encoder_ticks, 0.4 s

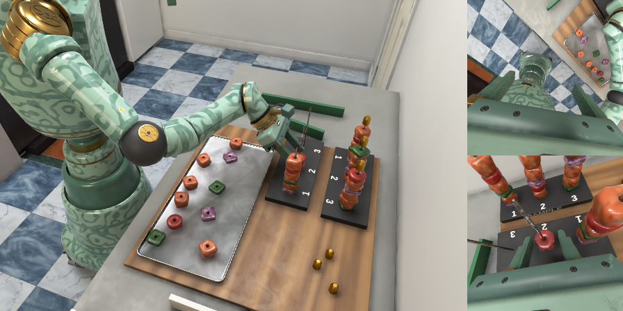R joints 54 43 -60 89 43 -86 -79, 623 -347 896, 62 -34 -71, -50 -87 -1, 48. L joints 132 1 -87 88 164 -115 127, 343 -67 1237, 0 0 -100, 0 -100 0, 110. Torso joints 346. Base. Camera 340 -984 1539, 12 71 -69, 98 -17 0
2665,2534,1364,3055,2532,1067,1154,48,3552,2062,1053,3051,3914,739,3495,110,346,0,0,2048

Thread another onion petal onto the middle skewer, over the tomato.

2589,2694,1373,3265,2544,1090,1163,48,3552,2062,1053,3051,3914,739,3495,110,346,0,0,2048
